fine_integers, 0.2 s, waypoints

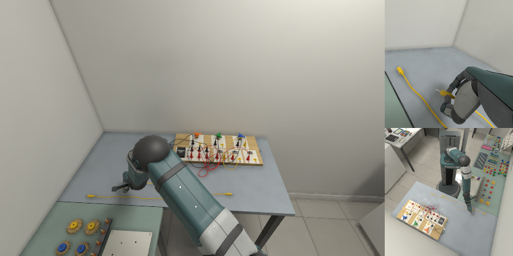R 638 279 40, 5 39 -92, 100 -7 3, 0, tips 17 34 106, 19 56 108, 6 43 65. Base. Camera 20 142 872, 72 -29 -63, -37 -93 0
63770,27923,4016,-20766,-19543,-4509,16,1719,3436,10623,1860,5554,10782,649,4349,6457,0,0,0

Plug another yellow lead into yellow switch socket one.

62018,21875,6465,-21197,-20348,-4336,0,1819,4136,10323,1960,4954,10482,648,4446,6350,8,0,4
